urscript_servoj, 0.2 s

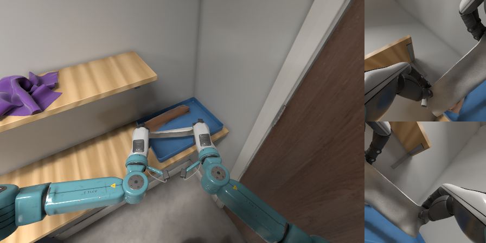R joints 9 15 -40 102 -68 -43 81, 524 -107 126, 79 0 -62, 62 -1 79, 0, tips 14 41 125, 19 53 126, 3 50 125. L joints 51 27 -96 100 -46 -81 106, 526 81 127, 79 0 -61, -61 1 -79, 0, tips 15 -39 125, 22 -51 126, 7 -49 127. Torso joints 378. Base. Camera 124 -9 613, 67 -8 -74, -12 -99 0
servoj([0.1557, 0.2683, -0.6993, 1.7867, -1.1795, -0.7424, 1.4099]) # right
rq_move(255) # right
set_thumb([0.014, 0.041, 0.125]) # right
set_index([0.019, 0.053, 0.126]) # right
set_middle([0.003, 0.050, 0.125]) # right
servoj([0.8841, 0.4780, -1.6753, 1.7447, -0.8088, -1.4157, 1.8528]) # left
rq_move(255) # left
set_thumb([0.015, -0.039, 0.125]) # left
set_index([0.022, -0.051, 0.126]) # left
set_middle([0.007, -0.049, 0.127]) # left
set_torso([0.378])
set_base([0.000, 0.000, 0.0000])

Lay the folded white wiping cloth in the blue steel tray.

servoj([0.1786, 0.2691, -0.6932, 1.7658, -1.1545, -0.7247, 1.4046]) # right
set_thumb([0.018, 0.071, 0.112]) # right
set_index([0.019, 0.033, 0.117]) # right
set_middle([0.005, 0.042, 0.121]) # right
servoj([0.8846, 0.4641, -1.6651, 1.7387, -0.7868, -1.4229, 1.8361]) # left
set_thumb([0.018, -0.068, 0.112]) # left
set_index([0.019, -0.032, 0.117]) # left
set_middle([0.005, -0.037, 0.120]) # left
